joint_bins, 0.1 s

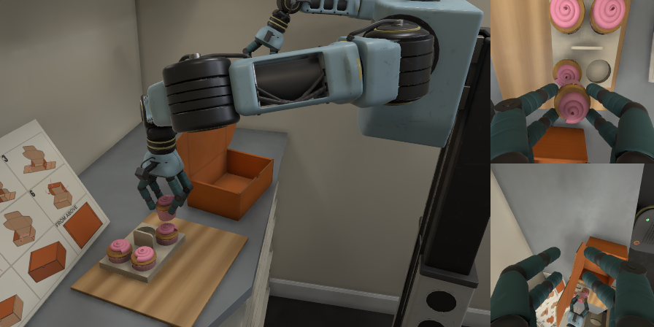R joints 114 86 -110 115 -84 66 24, 478 -333 1164, 36 26 -90, -93 -1 -38, 28, tips 19 -22 131, 19 22 131, -19 21 131, -19 -21 131. L joints 83 37 -107 87 -94 69 51, 500 176 969, -1 0 -100, 100 -1 -1, 33, tips 19 25 130, 19 -25 130, -19 -25 131, -19 25 130. Torso joints 851. Base. Camera 71 848 1463, 30 -84 -45, -93 -35 3

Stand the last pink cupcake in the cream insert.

128 128 128 128 128 128 128 64 128 128 128 128 128 128 128 128 128 128 128 128 125 124 129 115 130 127 120 41 128 128 128 128 128 128 128 128 128 128 128 128 128 128 128 128
